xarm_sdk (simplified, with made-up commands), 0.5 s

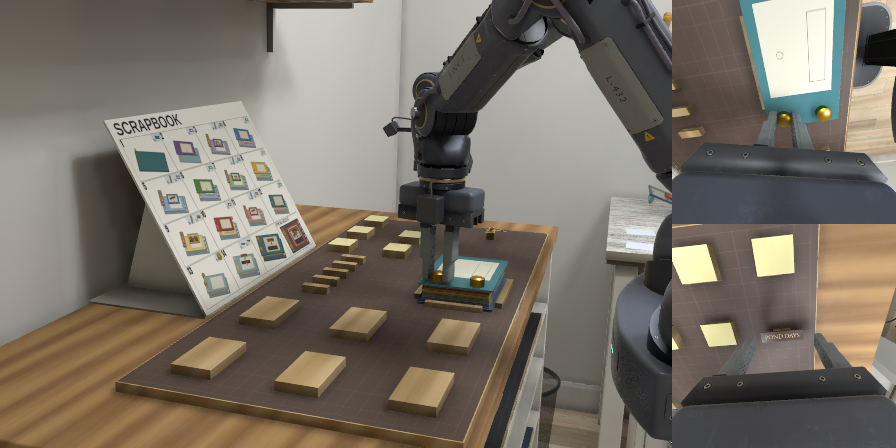R 538 -392 63, 0 0 -100, 1 -100 0, 86. L 420 53 59, 0 0 -100, -97 22 0, 20. Base. Camera 190 1128 374, 33 -92 -22, -94 -34 1
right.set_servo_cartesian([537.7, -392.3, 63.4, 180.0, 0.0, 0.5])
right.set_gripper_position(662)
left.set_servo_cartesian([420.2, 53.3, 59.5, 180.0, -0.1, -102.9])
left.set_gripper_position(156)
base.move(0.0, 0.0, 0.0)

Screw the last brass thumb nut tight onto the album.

right.set_servo_cartesian([537.8, -392.3, 63.4, 180.0, 0.0, 0.5])
left.set_servo_cartesian([420.2, 53.6, 58.9, 179.9, -0.1, -167.4])
left.set_gripper_position(80)
